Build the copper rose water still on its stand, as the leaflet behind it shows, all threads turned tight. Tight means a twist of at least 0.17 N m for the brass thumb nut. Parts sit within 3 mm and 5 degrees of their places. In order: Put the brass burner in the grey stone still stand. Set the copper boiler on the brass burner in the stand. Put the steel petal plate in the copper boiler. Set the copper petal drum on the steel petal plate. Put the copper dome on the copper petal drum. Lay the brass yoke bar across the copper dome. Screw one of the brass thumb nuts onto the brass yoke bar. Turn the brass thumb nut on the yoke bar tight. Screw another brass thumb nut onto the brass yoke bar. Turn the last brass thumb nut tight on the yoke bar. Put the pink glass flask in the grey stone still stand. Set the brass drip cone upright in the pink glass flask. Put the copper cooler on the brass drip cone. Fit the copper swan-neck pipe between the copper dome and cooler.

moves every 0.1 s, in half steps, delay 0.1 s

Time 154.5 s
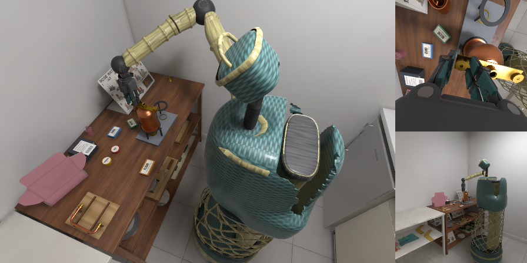C551 R405701465500600500595500468032e507606516

R500498500500396500500
R500500500498396499500e501532518
R499500497498394499500
R501500498500394500500e500530515
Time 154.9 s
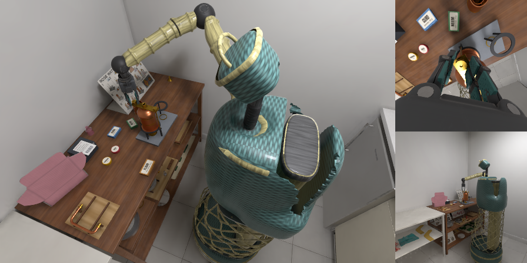C551 R406701465500600500584500554032e508614520

R501500498500396500500
R500500500500396500500e500530515
R498498499500394500500
R500500500500418500500
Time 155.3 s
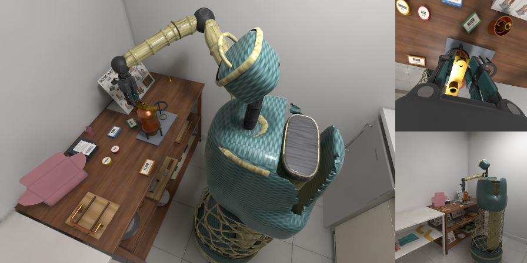C551 R405701465500600500531500595032e508619523

R501500498498460499500
hold
hold
R499500497500502500468
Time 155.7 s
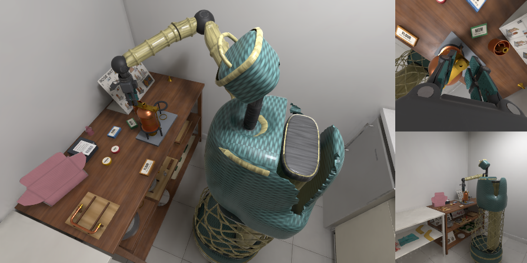C551 R406701465500600500493500600032e508621524

hold
R500498500
hold
R501498498502524501500e502500501
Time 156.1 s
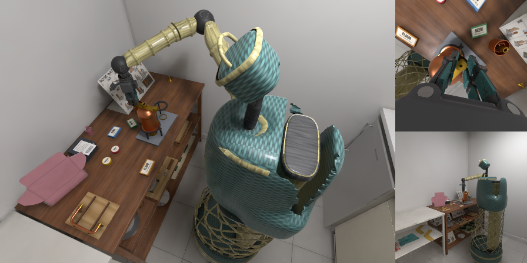C551 R405701465500600500494500600021e508621524

R500498500502566501500
R500498500500594500500
R500498500500604500500e500476489
R500498500502606501500
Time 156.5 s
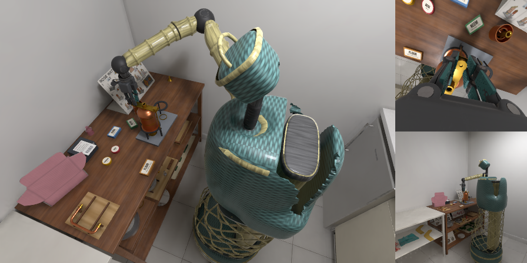C551 R406701465500600500535500594021e508618523

R500498500502606501500e500472485
R500500500502606501500
R498500499502604501500e499470482
R500500500501604498500
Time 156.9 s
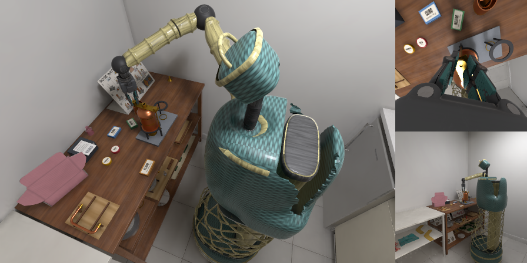C551 R406701465500600500591500541021e508612520

R500500500501604498500e497468480
R500500500503606499500
R500500500503606499500e496464477
R500500500501606498500
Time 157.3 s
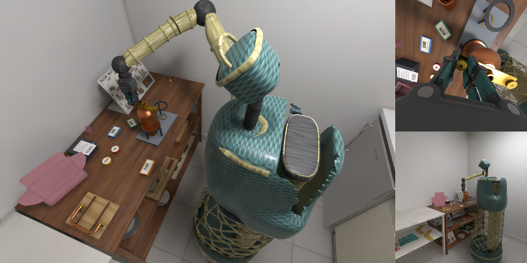C551 R406701465500600499593500464021e508605515

R500500500501606498500e497460471
R500500500503606499500e496460468
R500500500501606498500
R500500500501606498500e494456461
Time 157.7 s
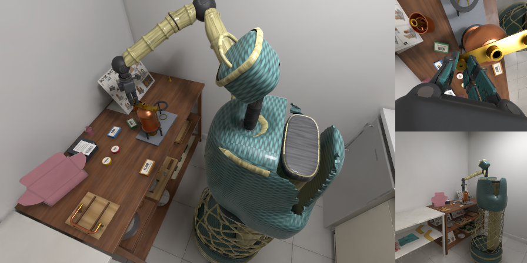C551 R406701465500600500540500408021e507597510

R500500500503606499500
R500500500503604499500e491454453
R500500500503606499500
R500500500503606499500e488452444
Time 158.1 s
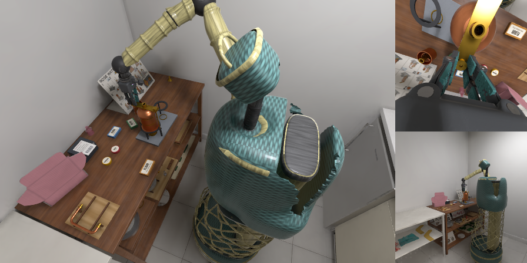C551 R406701465500600499463499407021e506588501

R500500500503606499500
R500500500501604498500e484452433
R500500500501604498500e481454428
R500500500503606499500e479456423
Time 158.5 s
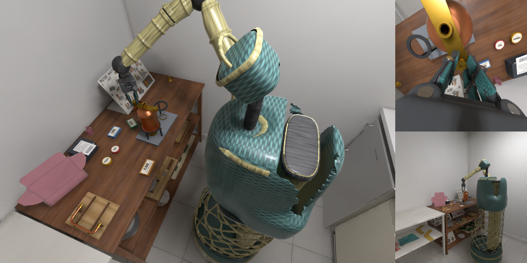C551 R405701465499600499405499470021e503575485

R500500500503606497500
R500500500501604496500e476462415
R500500500503604499500e476466415
R500500500503606499500
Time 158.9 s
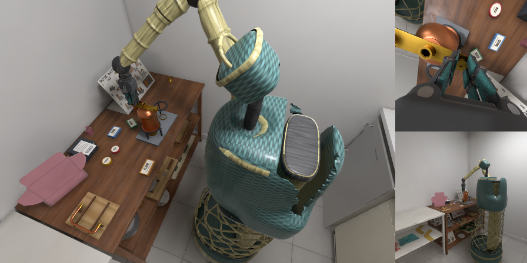C551 R405701465499600499412500547021e499567468

R500500500503606499500e472474409
R500500500503582499500
R500500500501540498500
hold
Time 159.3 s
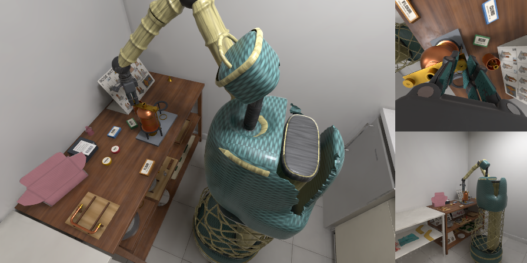C551 R405701465499600500456500590021e495563456

hold
R500500500501498498511
hold
R500500500500500500500
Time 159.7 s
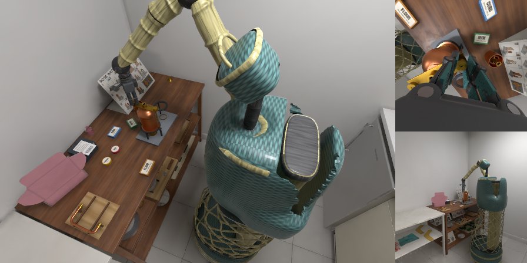C551 R405701465500600500460500592030e494563454

hold
R501500498500492500500
R501500498500456500500
R500500500500416500500e520516568
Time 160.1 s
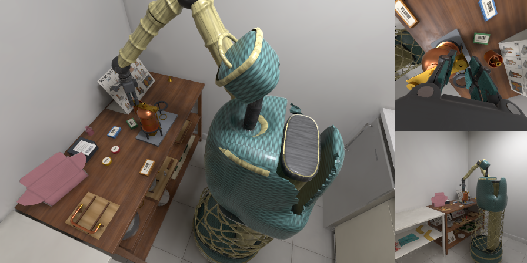C551 R405701465500600500454500589032e495564457

R499500502500398500500
R499500502500394500500e524532590
R501500498500394500500
R501498498498396499500e522540584
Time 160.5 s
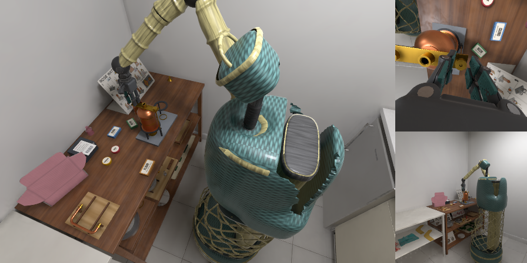C551 R405701465500600500409500542032e499568470

R501498498498396499500
R500500500498396499500e517546576
R498500499500396500500
R498500499499396502500e513548565
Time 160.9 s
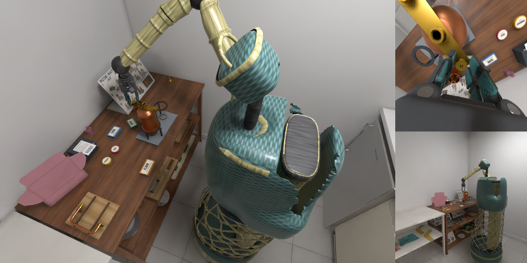C551 R406701465500600500406500465032e503577487

R501500498497394501500
R501500498498394499500e509552558
R501500498500394500500
R501500498500396500500e507548546
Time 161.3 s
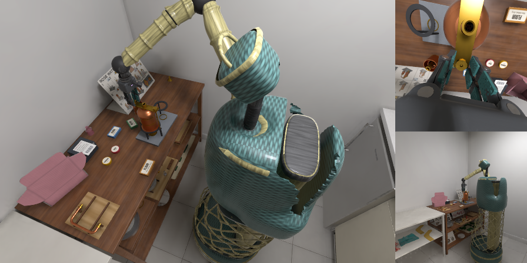C551 R405701465500600500468500405032e506590503

R501500498500396500500
R500500500500396500500e504546538
R498500499500394500500
R498500499498394499500e503542531
